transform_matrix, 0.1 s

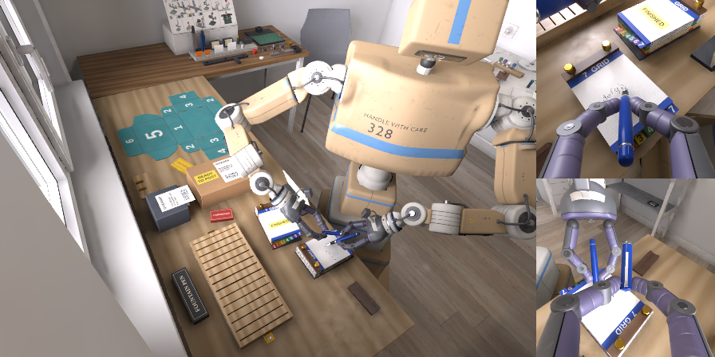R 366 -161 152, 12 86 -49, 99 -7 11, 6, tips 0 -11 145, 0 11 146. L 324 -94 75, 12 -71 -69, -99 -14 -2, 5, tips 0 11 146, 0 -11 146. Base. Camera 926 -235 914, -68 -13 -72, -25 96 7
right matrix: -0.056 0.991 0.118 0.366 0.503 -0.074 0.861 -0.161 0.862 0.108 -0.494 0.152; gripper: 0.006; thumb: 0.000 -0.011 0.145; index: 0.000 0.011 0.146
left matrix: 0.077 -0.990 0.116 0.324 -0.689 -0.137 -0.712 -0.094 0.721 -0.025 -0.692 0.075; gripper: 0.005; thumb: 0.000 0.011 0.146; index: 0.000 -0.011 0.146
base: 0.000 0.000 0.000

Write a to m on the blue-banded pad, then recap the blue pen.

right matrix: -0.057 0.991 0.118 0.366 0.503 -0.074 0.861 -0.161 0.862 0.108 -0.495 0.152; gripper: 0.000; thumb: 0.000 0.015 0.130; index: 0.000 -0.027 0.120
left matrix: 0.077 -0.990 0.116 0.326 -0.689 -0.137 -0.712 -0.101 0.721 -0.025 -0.693 0.079; gripper: 0.000; thumb: 0.000 -0.016 0.130; index: 0.000 0.029 0.118
